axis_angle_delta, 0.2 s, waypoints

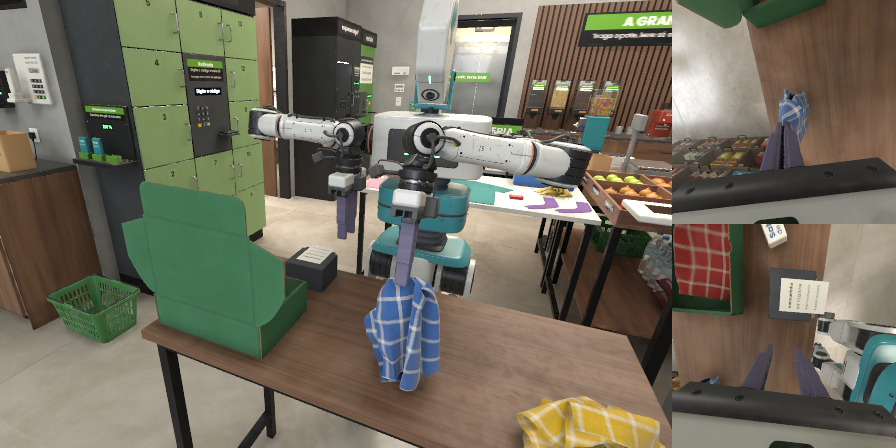R 348 -140 183, 0 0 -100, -100 5 0, 40. L 587 75 216, 27 1 -96, -96 2 -27, 3. Base. Camera 1186 205 558, -85 -38 -36, -42 91 2

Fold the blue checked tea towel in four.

right position: 0.0 0.0 0.0
left position: -1.2 0.0 -1.3; rotation: -0.23 -0.97 0.00 1.0; gripper: 0.5
base: 0.0 0.0 0.0
